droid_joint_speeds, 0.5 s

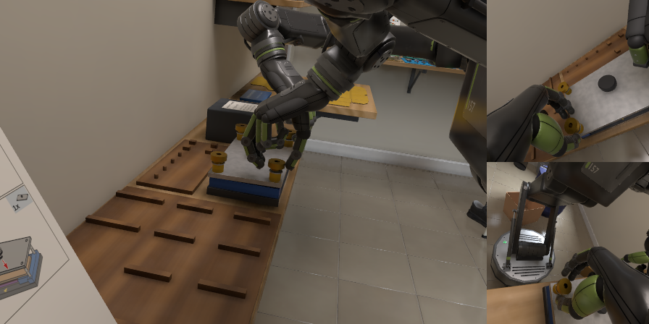R joints 85 42 -82 96 124 -94 -88, 387 -146 77, -1 0 -100, -81 59 1, 32, tips 15 23 124, 24 70 125, 6 70 125, -10 40 66, -21 39 59. L joints 111 22 -108 128 64 -84 116, 392 38 78, -1 0 -100, -100 -10 1, 32, tips 15 -23 124, 24 -70 125, 6 -70 126, -10 -40 66, -22 -40 59. Torso joints 333. Base. Camera 330 717 327, 15 -92 -35, -98 -20 10

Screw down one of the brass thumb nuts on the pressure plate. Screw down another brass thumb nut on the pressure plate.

[0.01, -0.17, -0.01, -0.10, -0.05, -0.29, -0.42, 0.77, 0.000, 0.003, 0.000, 0.001, -0.009, 0.001, 0.000, -0.015, 0.000, 0.000, 0.000, 0.000, 0.000, 0.000, 0.000, -0.02, -0.20, 0.04, -0.16, 0.24, -0.29, 0.50, 0.77, 0.001, -0.011, -0.001, -0.002, 0.008, 0.000, 0.000, 0.012, -0.002, 0.000, 0.000, 0.000, 0.000, 0.000, 0.000, 0.000, 0.000, 0.000, 0.000]
